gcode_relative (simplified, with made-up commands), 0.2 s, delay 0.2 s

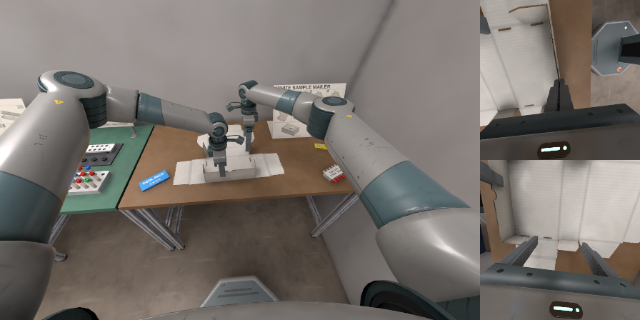R 763 -85 95, -5 1 -100, 100 -1 -5, 113. L 588 43 60, -3 -1 -100, -100 -6 3, 3. Base. Head -4 47. Camera 133 -4 645, 67 -5 -74, -7 -100 0

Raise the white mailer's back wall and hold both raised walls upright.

T1 G91 G1 X-11.4 Y-0.6 Z0.6
T2 G91 G1 X0.0 Y0.0 Z0.0 A0.0 B0.0 C0.0 S0.0
